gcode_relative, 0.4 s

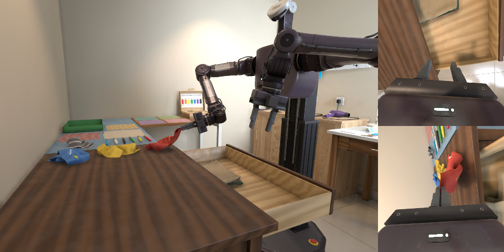R 548 -176 245, 89 -32 -31, -29 10 -95, 2. L 443 297 323, 17 -14 -98, -92 34 -21, 49. Base. Camera 957 872 451, -38 -91 -17, -92 39 0

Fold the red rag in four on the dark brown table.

T1 G91 G1 X0.0 Y-0.6 Z9.7 A0.0 B0.0 C0.0 S0.0
T2 G91 G1 X0.0 Y-0.2 Z10.2
